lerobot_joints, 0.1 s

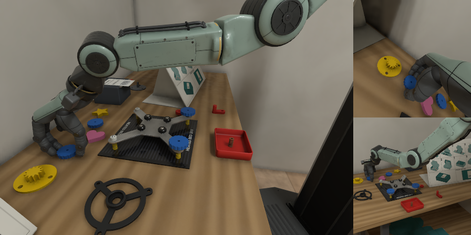R joints 2 37 48 -13 -50 22, 813 -38 19, 0 0 -100, 95 -32 0, 48, tips 19 22 148, 31 89 150, 9 89 150, -13 49 80. Torso joints 664. Camera 611 375 317, -16 -86 -48, -99 17 2
{"j1.pos": 1.7, "j2.pos": 37.1, "j3.pos": 47.5, "j4.pos": -13.2, "j5.pos": -49.6, "j6.pos": 22.2, "grip.pos": 41, "thumb_x.pos": 19.1, "thumb_y.pos": 22.0, "thumb_z.pos": 148.5, "index_x.pos": 30.6, "index_y.pos": 89.1, "index_z.pos": 149.6, "middle_x.pos": 8.5, "middle_y.pos": 88.6, "middle_z.pos": 149.8, "ring_x.pos": -13.4, "ring_y.pos": 48.6, "ring_z.pos": 79.6, "t1.pos": 664.0}

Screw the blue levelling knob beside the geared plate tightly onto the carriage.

{"j1.pos": 1.7, "j2.pos": 37.2, "j3.pos": 47.3, "j4.pos": -13.3, "j5.pos": -49.5, "j6.pos": 22.3, "grip.pos": 35, "thumb_x.pos": 19.1, "thumb_y.pos": 25.4, "thumb_z.pos": 148.5, "index_x.pos": 30.6, "index_y.pos": 85.9, "index_z.pos": 149.6, "middle_x.pos": 8.5, "middle_y.pos": 83.6, "middle_z.pos": 149.8, "ring_x.pos": -13.4, "ring_y.pos": 48.6, "ring_z.pos": 79.7, "t1.pos": 664.0}
